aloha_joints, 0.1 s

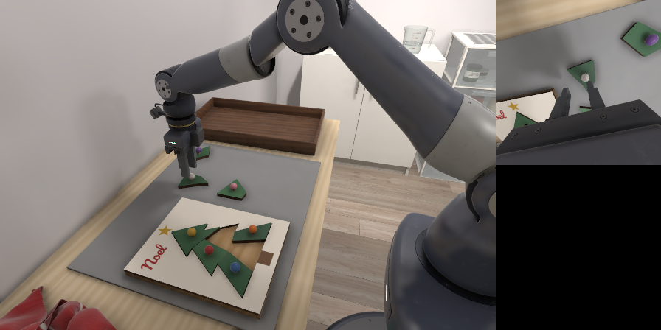R joints 6 63 49 0 69 -15, 670 -66 68, 0 0 -100, 15 -99 0, 33. Torso joints 474. Base. Camera 259 456 511, 35 -75 -56, -91 -41 -2
[0.107, 1.095, 0.848, 0.000, 1.196, -0.260, 0.30, 0.474, 0.000, 0.000, 0.000]

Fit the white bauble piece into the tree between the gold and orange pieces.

[0.128, 1.134, 0.792, -0.005, 1.207, -0.265, 0.30, 0.474, 0.000, 0.000, 0.000]
